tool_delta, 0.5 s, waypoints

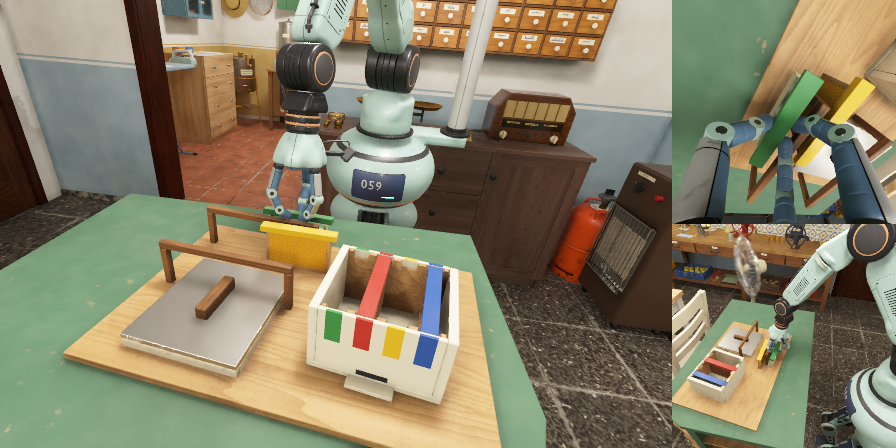R -53 296 588, -3 99 -14, -24 -14 -96, 22, tips 0 -22 146, 15 10 145, -14 10 145. Base. Camera 391, 3 47 88, 100 -7 0

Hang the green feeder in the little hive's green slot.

R501500461501500502480t500512496i493492496m506492496 B500500500
